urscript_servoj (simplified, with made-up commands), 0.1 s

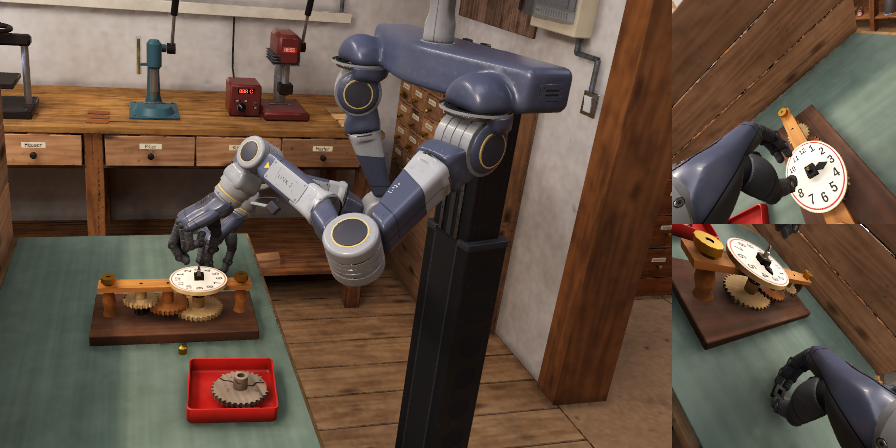R joints 28 -12 -6 113 20 -70 -36, 385 -245 31, 0 0 -100, 98 21 0, 15, tips 15 31 124, 24 60 125, 7 60 125, -9 40 60, -21 40 54. L joints 11 62 -79 93 29 -83 61, 494 -51 167, 0 0 -100, -97 24 0, 25, tips 15 -27 124, 24 -67 126, 6 -67 125, -10 -40 62, -22 -40 56. Torso joints 694. Base. Camera 870 1187 777, -44 -81 -38, -89 45 9
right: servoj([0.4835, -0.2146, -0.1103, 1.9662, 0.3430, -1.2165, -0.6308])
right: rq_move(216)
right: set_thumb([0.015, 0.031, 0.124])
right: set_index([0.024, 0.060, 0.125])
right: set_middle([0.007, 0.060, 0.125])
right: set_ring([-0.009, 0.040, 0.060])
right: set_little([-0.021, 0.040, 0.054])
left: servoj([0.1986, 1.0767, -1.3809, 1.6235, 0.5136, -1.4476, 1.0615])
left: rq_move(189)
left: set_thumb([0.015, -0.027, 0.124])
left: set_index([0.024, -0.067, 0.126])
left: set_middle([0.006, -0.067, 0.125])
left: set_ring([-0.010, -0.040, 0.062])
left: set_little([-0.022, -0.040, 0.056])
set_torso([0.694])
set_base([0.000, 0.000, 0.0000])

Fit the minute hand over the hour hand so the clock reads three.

right: servoj([0.4718, -0.1598, -0.1225, 2.0288, 0.3457, -1.3345, -0.6052])
right: rq_move(255)
right: set_thumb([0.016, 0.042, 0.121])
right: set_index([0.023, 0.054, 0.123])
right: set_middle([0.006, 0.054, 0.123])
right: set_ring([-0.009, 0.041, 0.057])
right: set_little([-0.021, 0.041, 0.052])
left: servoj([0.4466, 1.0979, -1.4127, 1.6107, 0.7631, -1.1779, 0.5671])
left: set_index([0.023, -0.067, 0.126])
left: set_middle([0.006, -0.066, 0.125])
left: set_ring([-0.010, -0.040, 0.064])
left: set_little([-0.022, -0.040, 0.058])
set_base([0.000, 0.000, 0.0001])
